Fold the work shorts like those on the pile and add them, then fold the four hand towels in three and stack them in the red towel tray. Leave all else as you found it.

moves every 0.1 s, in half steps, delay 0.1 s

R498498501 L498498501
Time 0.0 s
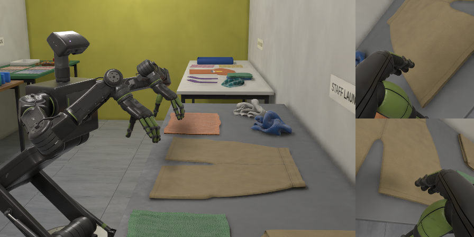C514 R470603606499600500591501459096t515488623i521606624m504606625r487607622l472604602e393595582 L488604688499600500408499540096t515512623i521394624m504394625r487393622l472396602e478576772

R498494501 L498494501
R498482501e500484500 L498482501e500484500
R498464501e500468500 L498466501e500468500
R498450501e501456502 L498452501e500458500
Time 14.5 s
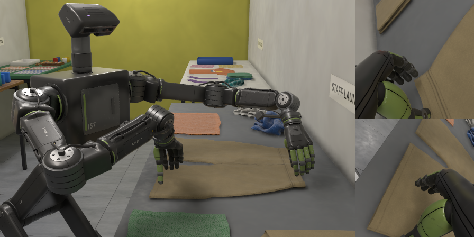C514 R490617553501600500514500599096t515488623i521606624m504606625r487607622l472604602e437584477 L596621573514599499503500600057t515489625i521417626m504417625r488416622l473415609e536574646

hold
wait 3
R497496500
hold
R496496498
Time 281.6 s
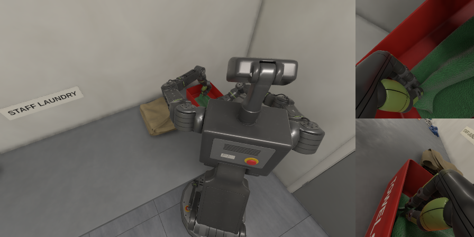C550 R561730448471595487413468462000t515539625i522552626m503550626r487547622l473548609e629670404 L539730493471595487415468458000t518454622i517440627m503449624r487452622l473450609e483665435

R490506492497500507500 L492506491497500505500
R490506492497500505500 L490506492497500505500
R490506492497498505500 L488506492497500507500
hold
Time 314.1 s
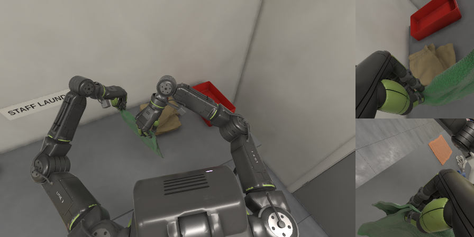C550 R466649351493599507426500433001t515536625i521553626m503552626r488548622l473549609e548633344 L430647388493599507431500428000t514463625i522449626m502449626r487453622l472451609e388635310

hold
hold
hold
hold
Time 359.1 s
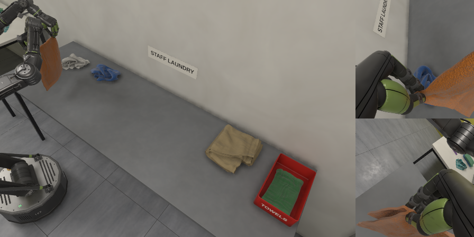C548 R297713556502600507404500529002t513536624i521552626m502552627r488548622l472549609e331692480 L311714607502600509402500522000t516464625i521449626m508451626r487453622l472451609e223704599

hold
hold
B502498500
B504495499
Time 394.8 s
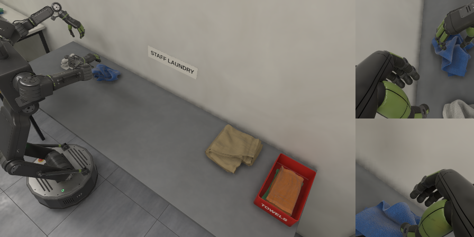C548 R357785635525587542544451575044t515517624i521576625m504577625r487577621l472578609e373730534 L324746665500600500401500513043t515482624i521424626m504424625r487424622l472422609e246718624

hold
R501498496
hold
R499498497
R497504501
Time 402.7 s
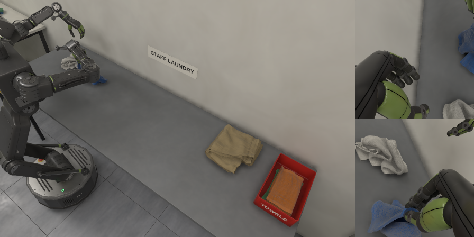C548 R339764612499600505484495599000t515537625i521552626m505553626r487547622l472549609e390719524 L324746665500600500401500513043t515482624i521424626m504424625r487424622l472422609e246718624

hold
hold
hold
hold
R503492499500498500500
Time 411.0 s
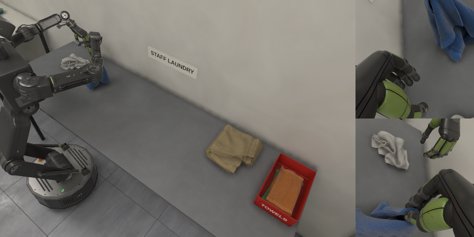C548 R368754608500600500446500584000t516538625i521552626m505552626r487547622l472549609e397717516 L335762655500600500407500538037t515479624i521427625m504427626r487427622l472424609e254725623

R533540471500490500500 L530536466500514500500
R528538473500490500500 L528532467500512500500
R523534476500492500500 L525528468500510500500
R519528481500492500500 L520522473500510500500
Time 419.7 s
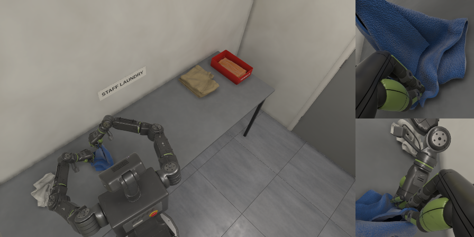C554 R391854449500600500411500455000t516538625i521552626m505552625r487547622l472549609e485812450 L373895441511599509424514437000t515455623i522452625m506454625r487453622l472451609e360837352

L502490496498500504500
L501480494496500504500
L501468494495500506500
L498462496495500508500
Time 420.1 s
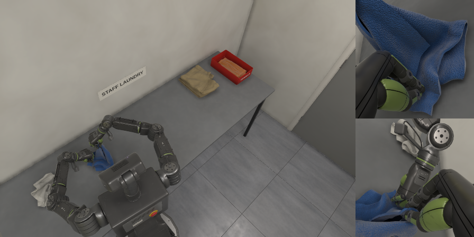C554 R391854449500600500411500455000t516538625i521552626m505552625r487547622l472549609e485812450 L373892440508599506423510437000t515455623i522452625m506454625r487453622l472451609e358835351

L498464496495500508500
L498472496
L500480496498500502500t502493497i498505497m498499498r500496500l500498500
L502488496498500502500i498504498l500496500
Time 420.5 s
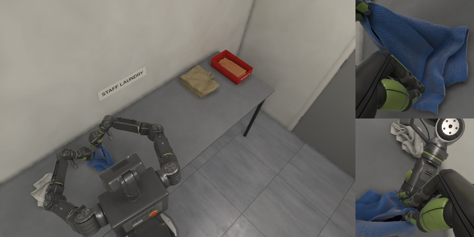C554 R391854449500600500411500455000t516538625i521552626m505552625r487547622l472549609e485812450 L372886439504600504423506436000t515455623i522451625m506454625r487452622l472451609e356833351

L502494498t502490496i498507497m499500498
Lt504480491i498514494m500504497
Lt502490495i499510496m500502499
Lt501499499i500505498m499499500
Lt501504500i501502499m499498501
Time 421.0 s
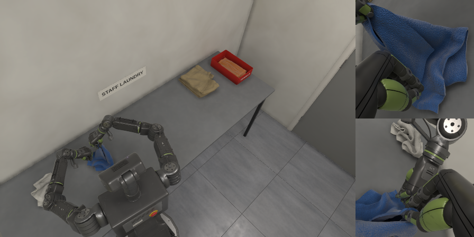C554 R391854449500600500411500455000t516538625i521552626m505552625r487547622l472549609e485812450 L372885439504600503423505436000t514453622i521448626m504451624r487449622l472448609e356832351

L502496498500498500500t501506500i501499500m499496501r500498500l500498501
R504498500 L502494498500494500500t500514502i501489502m498488502r500490500l498490501
R506500503 L500492498500490500500t500522502i502481502m499482502r500485500l499485501
R506500503 L498492498500490500500t500522501i500479500m500484500r500483500l500484500
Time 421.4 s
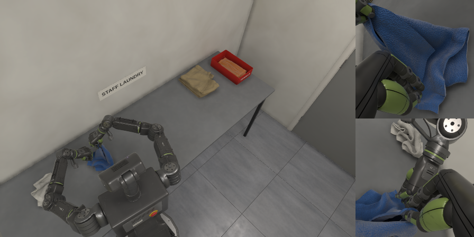C554 R391854449500600500411500455000t516538625i521552626m505552625r487547622l472549609e485812450 L372885439504600503425505434004t514463623i523443627m502444626r487444622l471442610e356832350

R506500503 L498492498500490500500t500514500i499487498m501488499l501489500
R506502505 L498492496500486500500m501492499r500491500l501492499
R506502505500498500500 L498490496500484500500m501495500l501494499
R506502505 L498490498502484500500t501500501
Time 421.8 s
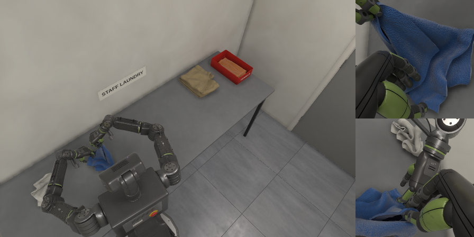C554 R392855450500600500411500455000t516538625i521552626m505552625r487547622l472549609e486812450 L371884439504600503430505428037t514480623i522427626m503429625r487429622l472428610e355832348

R507502507 L498488498502482500500
R509504509 L498488496500478500500t501499501i499501500m501500500
R509504509 L498490496498476500500
R507506509502498502500 L498490498500474500500
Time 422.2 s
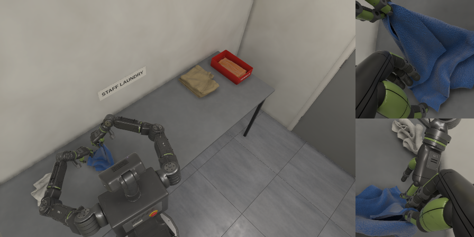C554 R393856452500600500411500454000t516538625i521552626m505552625r487547622l472549609e486813450 L370882439503600504443505418038t515480624i521426625m504427626r487426622l472424609e353832343

R509506511e500498502 L498490498500472500500
R509506513500498500500 L498490496500470500500e491494487
R511508515 L498490496500468500500
R509510513500498500500 L498492498500468500500
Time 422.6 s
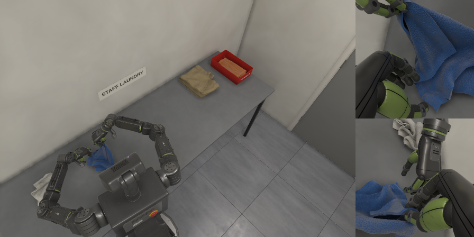C554 R394858455500600500412500453000t516538625i521552626m505552625r487547622l472549609e487813451 L369880438502600504462505407038t515480625i521427625m504427626r487426622l472424609e351832339

R511510515 L500494498498466500500
R510510517500498500500 L500496498498464502500
R510512519500496500500 L502498498500464500500
R508512517 L504498498500464500500
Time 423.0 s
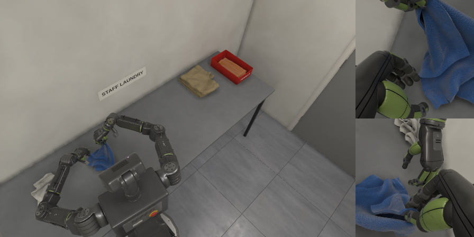C554 R396861458500600500413500451000t516538625i521552626m505552625r487547622l472549609e487814450 L368879438500600504488504401038t515480625i521427625m504427626r487426622l472424609e351833338

R508512517 L504500498498464500500
R508514521502498500500 L506502501500464500500
R508516521 L506504501500466500500
R508514519500498500500m500490495 L506504501500466500500
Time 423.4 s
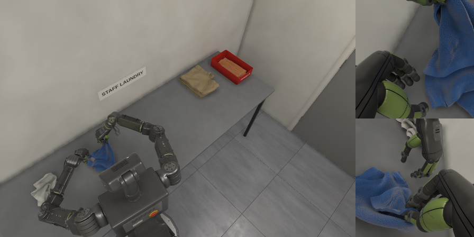C554 R397864463500600501413500450000t516538625i521552626m505552625r487547622l472549609e486815450 L369880438500600504515504401038t515480625i521427625m504427626r487426622l472424609e354837339

R506512517 L506506499498468500500
R505510515500498500500 L506508499498472500500
R505508513 L504508500500474500500
R505504511500498500500 L504510500500476500500
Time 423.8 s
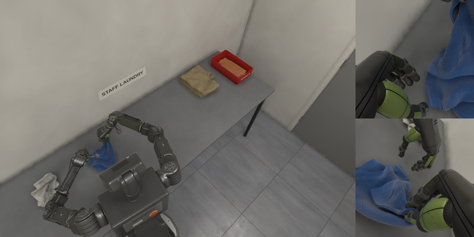C554 R398868467500600500414500449000t516538625i521552626m505552626r487547622l472549609e484816449 L369882438499600502537502407038t515480625i521427625m504427626r487426622l472424609e358841341

R503502506 L504510498498478500500
R502500504 L504510498498480500500
R504500502 L502512500500482500500e509504511
R504500502 L502512500500486500500
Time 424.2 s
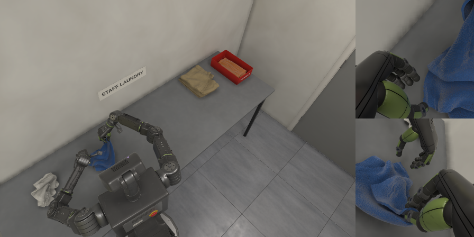C554 R399869469500600500415500448000t516538625i521552626m505552626r487547622l472549609e483816449 L370885439499600501552502415038t515480625i521427625m504427626r487426622l472424609e361843343

L500512498500488500500
R502500500 L502512498500488500500
L502510500500488500500
R502498500 L502508500500490500500
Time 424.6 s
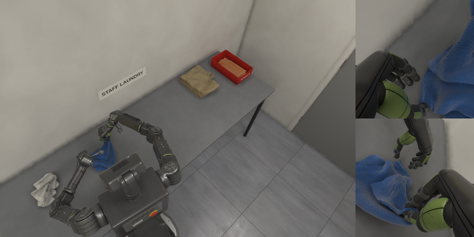C554 R399869469500600500415500448000t516538625i521552626m505552626r487547622l472549609e483816448 L370888439499600501560502420038t515480625i521427625m504427626r487426622l472424609e363845345

L502508498500494500500
L502502498500496500500
hold
hold
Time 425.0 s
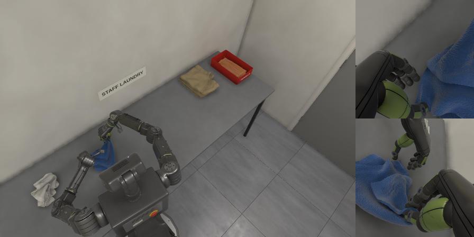C554 R399869470500600500415500448000t516538625i521552626m505552626r487547622l472549609e483816448 L370889439499600501564501423038t515480625i521427625m504427626r487426622l472424609e364845345

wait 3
R500498496
hold
L500498498
hold
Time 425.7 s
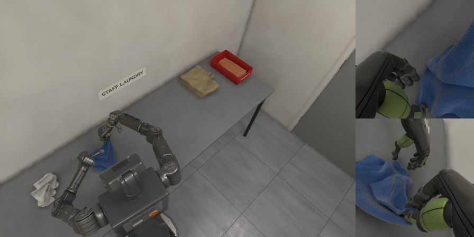C554 R399869469500600500415500448000t516538625i521552626m505552626r487547622l472549609e483816448 L370889439499600501564501423038t515480625i521427625m504427626r487426622l472424609e364845345

hold
L502502500500502500500
L500508500
L500516500498502500500
L500518502
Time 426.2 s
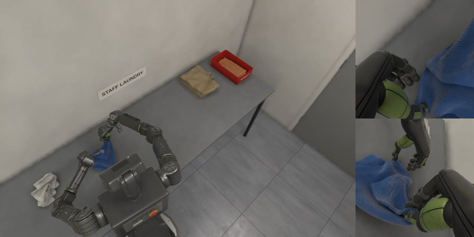C554 R399869469500600500415500448000t516538625i521552626m505552626r487547622l472549609e483816448 L370891439499600501563501422038t515480625i521427625m504427626r487426622l472424609e364846345

L502516502500502500500
L502512500500502500500
hold
hold
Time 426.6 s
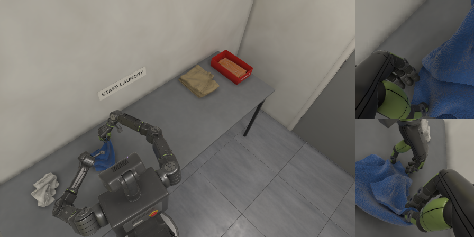C554 R399869469500600500415500448000t516538625i521552626m505552626r487547622l472549609e483816448 L370894440500600500562500421038t515480625i521427625m504427626r487426622l472424609e365846345

hold
L500498498
L500502498
L500504498
L502504498
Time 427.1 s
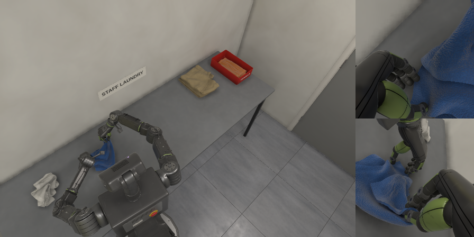C554 R399869469500600500415500448000t516538625i521552626m505552626r487547622l472549609e483816448 L370895439500600500562500421038t515480625i521427625m504427626r487426622l472424609e365847345

L502504498
L500504498
L500504498
hold
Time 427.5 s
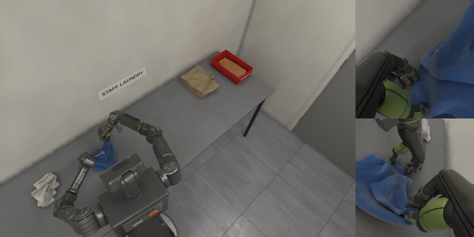C554 R399869469500600500415500448000t516538625i521552626m505552626r487547622l472549609e483816448 L370896439500600500562501421038t515480625i521427625m504427626r487426622l472424609e365847345

hold
Lt500495500i500505500m500506500r500506500l500506500
L500504498498500498500
Lt500495500i500505500m500506500r500506500
Lt500495500i500505500m500506500r500506500l500505500
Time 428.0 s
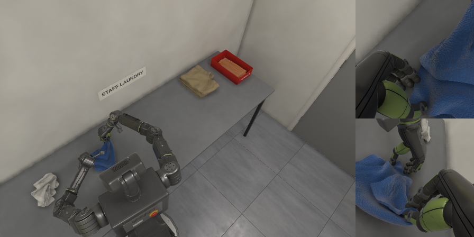C554 R399869469500600500415500448000t516538625i521552626m505552626r487547622l472549609e482816448 L370896440501600500562499422029t515476625i521431625m504432626r487432622l472430609e365847345

L502504498t500495500i500505500m500506500r500506500l500505500
Lt500495500i500505500m500506500r500506500l500505500
L500506496t501494500i500505500m500506500r500506499l500505500
L500506496t501494500i500505500m500506500r500506499l500505500
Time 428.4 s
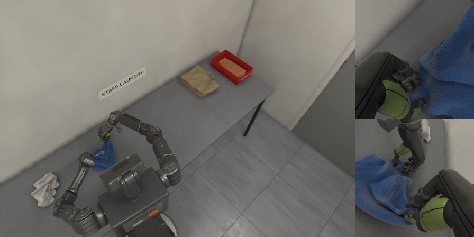C554 R399869469500600500415500448000t516538625i521552626m505552626r487547622l472549609e482816448 L370896440501600500562499421019t514472625i521436625m504438626r487438622l472435609e365847345

Lt501494500i500505500m500506500r500506500l500505500
Lt500494500i500505500m500506499r500505500l500505500
Lt500494500i500505500m500506499r500505500l500505500
Lt500494499i500505500m500506499r500506500l501505500
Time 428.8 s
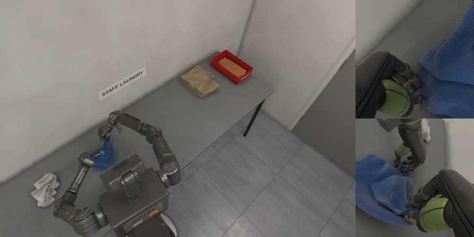C554 R399869469500600500415500448000t516538625i521552626m505552626r487547622l472549609e482816448 L370896440501600500562500421006t515466625i521442626m504446626r487446622l472442609e365847345

Lt500493500i500506500m500506500r500505500l501505500
Lt500497499i500506499m500506499r500505500l500505500
L500506496i500507499m500506499l500505500
L502506496m500504498l500505500
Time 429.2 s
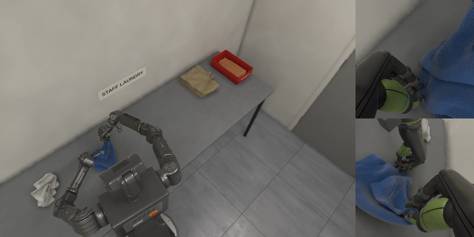C554 R399869469500600500415500448000t516538625i521552626m505552626r487547622l472549609e482816448 L370895440501600500562500422004t515466626i521446626m504449627r487452622l472448609e365847345

Lt502481495i499508497m500505497
Lt503468489i499513494m501508495
Lt505460482i498517491m501511494
hold
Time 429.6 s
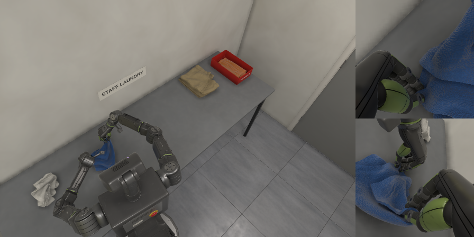C554 R399869469500600500415500448000t516538625i521552626m505552626r487547622l472549609e482816448 L370895440501600500562499422001t515463625i522447626m504448627r487453622l472451609e365847345

Lt505463482i497519491
hold
hold
Li498520491
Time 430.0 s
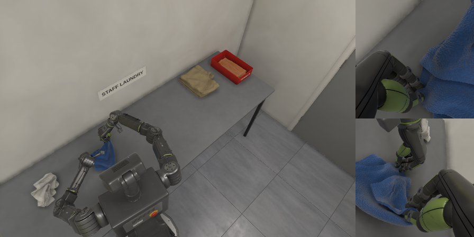C554 R399869469500600500415500448000t516538625i521552626m505552626r487547622l472549609e482816448 L370895440501600500562500421000t514462625i521446626m502448627r487453622l472451609e365847345

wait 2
R502494498 L500494496
R502492498 L500482496
R502490496 L500472498
R505490494 L500464498m503512494
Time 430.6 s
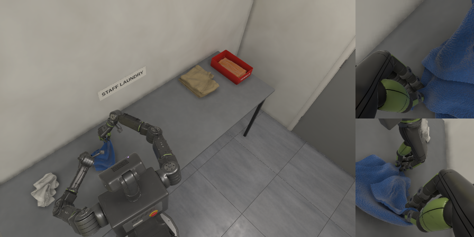C554 R399868469500600500415500448000t516538625i521552626m505552626r487547622l472549609e483816448 L370893440501600499562499422000t514462625i521446626m502449627r487453622l472451609e364846345

R507488493 L502460498
R507484491 L502456498
R507482487500504502500 L500450496500506502500
R510478481500510502500 L499446494500512500500
